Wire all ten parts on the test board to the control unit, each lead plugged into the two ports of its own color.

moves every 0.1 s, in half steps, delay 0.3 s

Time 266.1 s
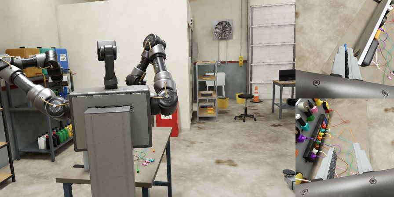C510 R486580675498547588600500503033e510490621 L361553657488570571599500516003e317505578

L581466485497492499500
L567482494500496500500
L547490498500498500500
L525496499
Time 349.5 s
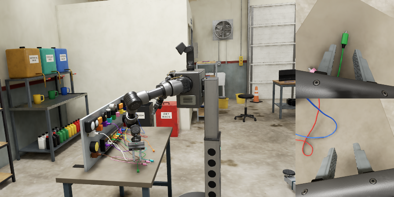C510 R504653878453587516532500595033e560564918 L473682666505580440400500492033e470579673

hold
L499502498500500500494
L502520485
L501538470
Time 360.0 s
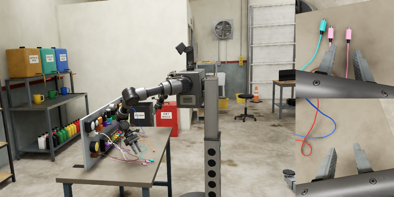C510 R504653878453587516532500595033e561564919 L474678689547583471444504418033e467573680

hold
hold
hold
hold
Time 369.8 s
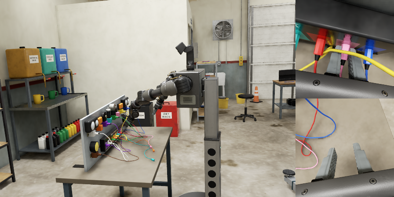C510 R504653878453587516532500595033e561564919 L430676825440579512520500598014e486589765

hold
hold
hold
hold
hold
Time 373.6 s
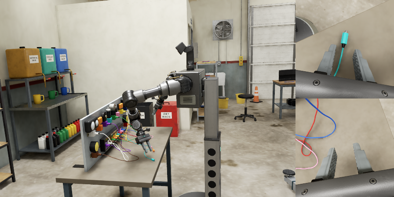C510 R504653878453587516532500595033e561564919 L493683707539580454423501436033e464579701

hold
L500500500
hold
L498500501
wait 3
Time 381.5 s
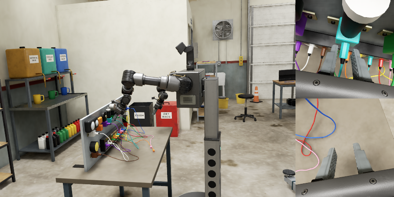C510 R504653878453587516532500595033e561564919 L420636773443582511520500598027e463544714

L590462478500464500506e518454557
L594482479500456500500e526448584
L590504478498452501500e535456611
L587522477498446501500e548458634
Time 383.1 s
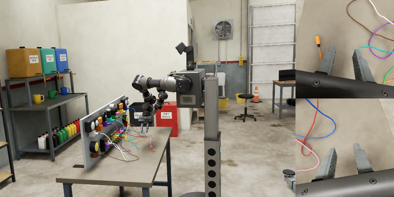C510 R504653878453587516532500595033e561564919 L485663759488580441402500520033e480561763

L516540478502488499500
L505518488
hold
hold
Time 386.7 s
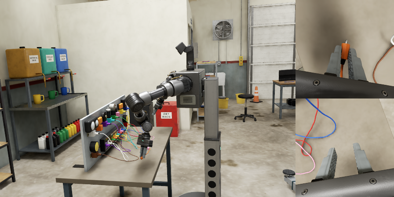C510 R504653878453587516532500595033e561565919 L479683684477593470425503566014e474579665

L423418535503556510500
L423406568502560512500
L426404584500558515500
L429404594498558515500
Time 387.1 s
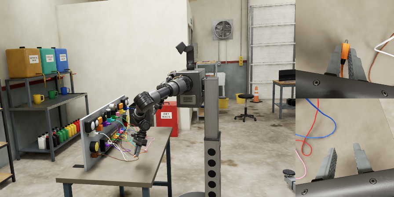C510 R504653878453587516532500595033e561564919 L467674679467593482447498585014e490574642

L431406593497554518500
L426406592495548518500
L421410588495544518500e467462534
L406422582495538516500e466466538
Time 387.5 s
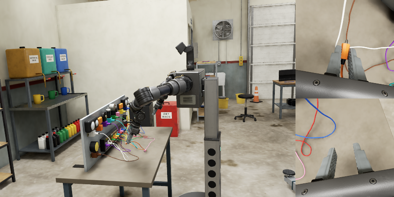C510 R504653878453587516532500595033e561564919 L453655696454589497485495599014e490567641

L394440569495532516500e469476535
L390466549497518509500
L393486532499508504500
L416500518
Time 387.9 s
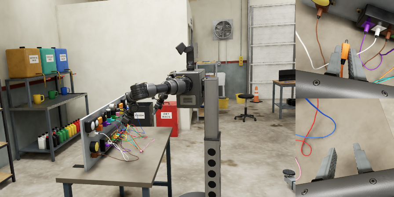C510 R504653878453587516532500595033e561565919 L436639712445583509514499599014e483560647

L442502510501500502500
L470500503
hold
hold
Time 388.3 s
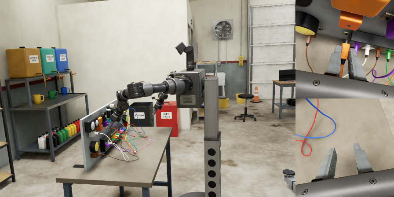C510 R504653878453587516532500595033e561565919 L417636719443581511520500598014e478559655

hold
hold
L500502500
hold
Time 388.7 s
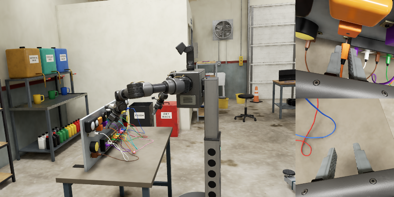C510 R504653878453587516532500595033e561565919 L414635719442581511520500598014e477559657

L502502499
hold
hold
L500500500
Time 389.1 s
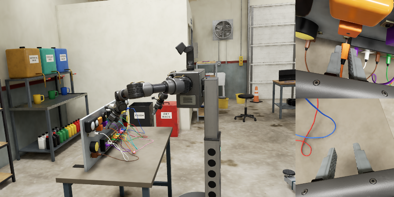C510 R504653878453587516532500595033e561565919 L414636719442581511520500598014e477559656

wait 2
L492498502
L487498504501500497500
L483498505
L482498504
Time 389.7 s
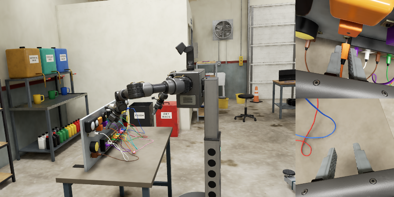C510 R504653878453587516532500595033e561565919 L414636719442581511520500598014e477559656

L482498504
L480498502
L468498506500500506500
L460502506500500508500
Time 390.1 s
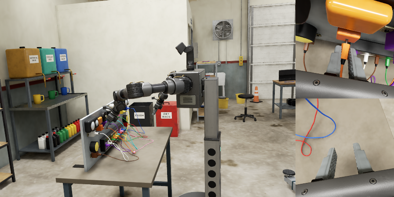C510 R504653878453587516532500595033e561565919 L411636720444582512520500598014e476559658

L463502508
L470502505
R494504502 L469502508
L473502507
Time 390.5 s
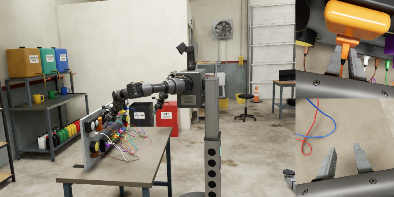C510 R505653878452587516532500595033e561565919 L409635720443581512520500598014e475560660

R492504502 L487502504501500504500
L500504500503500501500e503492491
L504504501502500499500e502494493
R496502501 L504504501
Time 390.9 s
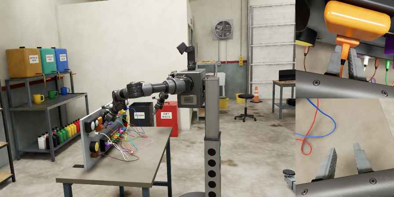C510 R505653878452586516532500595033e561565919 L409635720443581511520500598014e474560660

R500500500
hold
hold
L500500500500500500500
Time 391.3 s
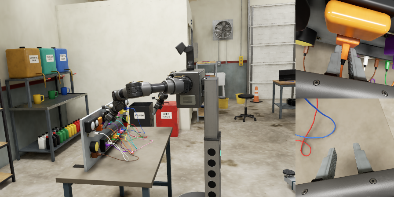C510 R504653879453587516532500595033e561565919 L409635720443581511519500598014e475558659

R500500500
hold
hold
L502500499500500500513
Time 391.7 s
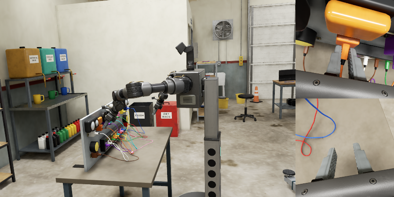C510 R504653879453587516532500595033e561565919 L409635720442581512519500598014e475559659

hold
hold
hold
R498504488500498500500 L508492498
R494510462501492497500 L525472494
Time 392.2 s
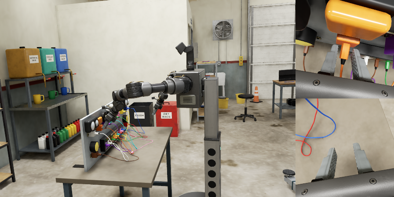C510 R504653878453587516532500595033e561565919 L409635720442581512519500598027e475559659

R492520427501482496500 L550454493499500498500
R488526395500472494500 L581446485501496496500
R486532376501462491500e401524439 L607458475500490492506
R485534366501452489500e406526433 L622482462501484489500
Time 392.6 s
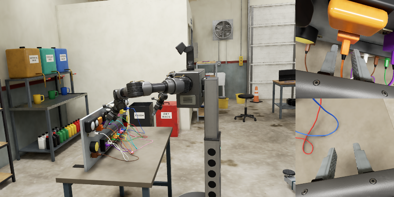C510 R503654874453587514528499596033e558565917 L412632720442581511519500598027e476558658

R484536362499446490500e421534435 L622508449501480489500e525484467
R485536364498442492500e439542440 L611530432500478487500e532486461
R484534362497440497500e445544440 L599542416500476487500e537498453
R484534362497440499500 L588554405500476485500
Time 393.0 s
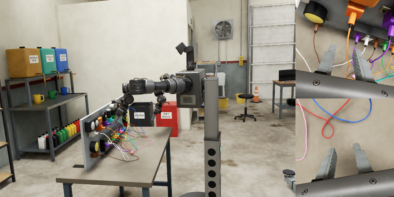C510 R500661850456590502501498600033e540570906 L433625714446584508512498599033e481552652

R483534361496440501500 L581560397498476488500
R484536362495444504500 L574562395498476488500
R483540371494450506500 L569558399499478490500
R480544391495462506500e471548436 L562550411500482492500
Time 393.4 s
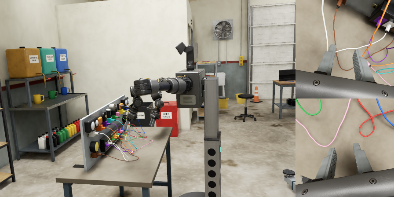C510 R497667826461591487466499594033e528578893 L450632700451587501498498600033e489553642

R480546418495472506500e480542443 L552542427499488496500
R481546445497482505500 L541532443497494497500
R486538469499490503500 L528522462497496499500
R493520490 L513510481
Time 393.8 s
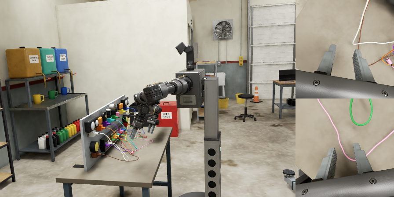C510 R493676798466589471435500576033e521589880 L465645678458590493482499598033e504560629

R497506499498500501500
hold
hold
hold
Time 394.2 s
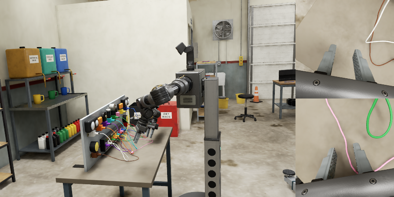C510 R491682792467589468430500571033e519594873 L470649671458591491480500598033e515563623

hold
R501500502
L499498503
hold
hold
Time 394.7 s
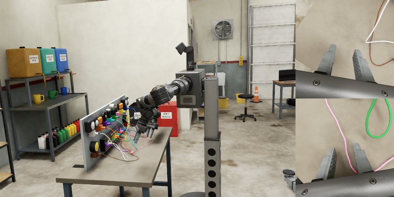C510 R491682792467588467430500571033e520595873 L470649671459591491480500598033e515563623

hold
R493522490500498500496
R484544482
R480556477500496500500
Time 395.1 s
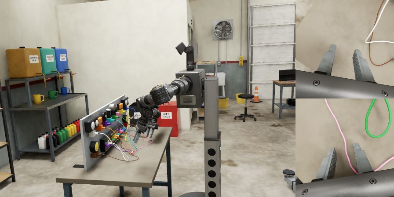C510 R491682793467588467430500571033e520595874 L469649672459591491480500598033e514563623

R481550479500498500496
R486540483500498500500
R490528488500500500496
R495516497
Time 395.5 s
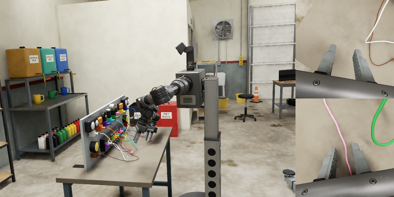C510 R488690789467588467429500570025e520599870 L469649672459591491480500598033e514563623

R499506498500500500496
hold
R502500499500500500496
hold
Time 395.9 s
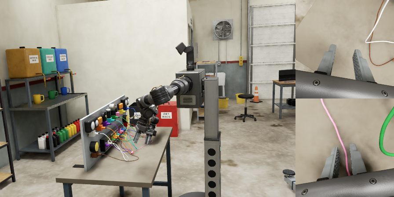C510 R486696787467589467429500570017e520603866 L469649672458591491480500598033e514563623

R500500500500500500497
hold
R500500500500500500497
hold
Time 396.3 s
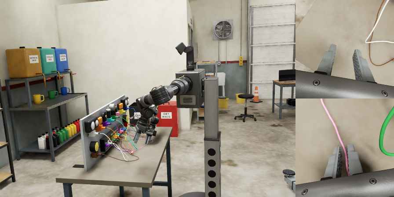C510 R486696787467589467429500570010e520603866 L469649672459591491480500598033e514563623

R500500500500500500497
hold
hold
R503478501
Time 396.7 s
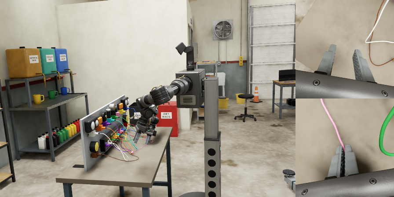C510 R486696787467589467429500570004e520603865 L469649672459591491480500598033e514563623

R511458507500498500500
R533452523500494500506
R559464542500488500500
R574480556500482500500
R577492564500476500500 L501498502
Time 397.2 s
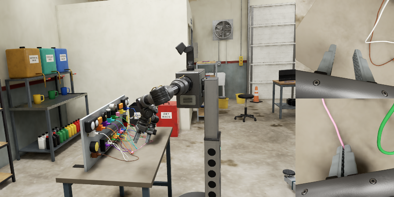C510 R487692788468589467428500570002e519601867 L469649672459591491480500598033e514563623

R572502570500474500500e548484579
R565502574500474500500e552480580
R561504579499474498500e556478579
R556506583499474498500e559478576
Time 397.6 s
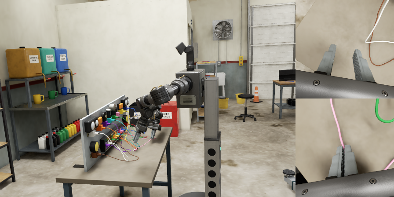C510 R500687797471589463421500561002e525597881 L469649672459591491480500598033e514563623

R550510587499474498500e562478571
R546514586498476501500e564482562
R539522578500482500500e562494552
R531526564500488500500e563510541
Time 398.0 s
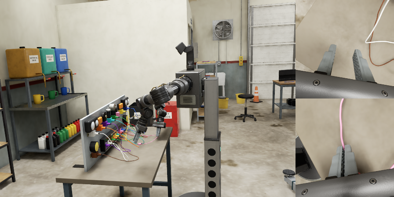C510 R512688813478589459411500546002e536593896 L469649672459591491480500598033e514563623

R521528548e548516525
R513524534e531514513
R507514515
R502506506500500500531
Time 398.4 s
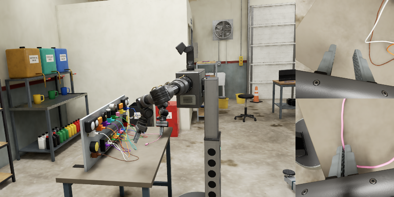C510 R519690827484588456406500535002e548592906 L469649672458591491480500598033e514563623

hold
hold
hold
hold
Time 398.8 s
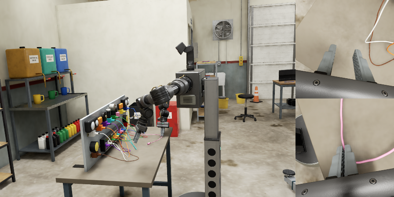C510 R522694832485588456406500533002e553594908 L469649672458591491480500598033e514563623

hold
R499498498
R494496487
R490488476
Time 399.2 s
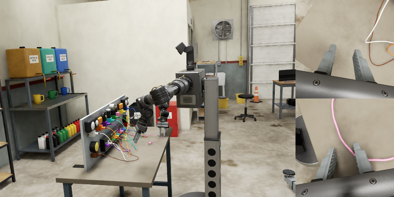C510 R522695833485588456406500533033e553594908 L469649672458591491480500598033e514563623

R490462476
R492434482
R493428490
R498444492
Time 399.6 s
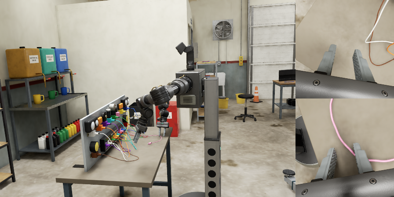C510 R521694830485588456406500533033e551594907 L469649672458591491480500598033e514563623

R499468496
R499488498
hold
hold
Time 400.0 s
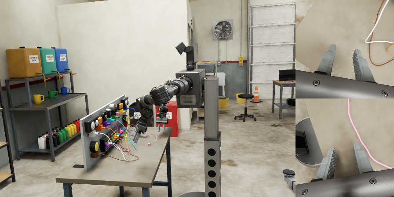C510 R519683828484588456406500533033e549587909 L469649672458591491480500598033e514563623

hold
hold
R486498477498502501500
R468494451496504501500e459506471
R450490421493510504500e441514452
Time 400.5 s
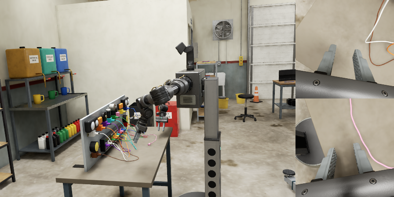C510 R519680827485588456406500533033e549586909 L469649672459591491480500598033e514563623

R437488407491514505500
R433490393487516506500
R431492394485518507500
R441504407487516506500
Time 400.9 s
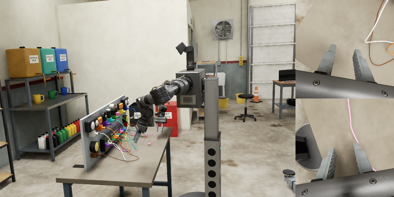C510 R514679819482587454407500536033e542587904 L469649672458591491480500598033e514563623

R451516423491512505500
R466526444495506504500
R477526461497504503500
R488516481
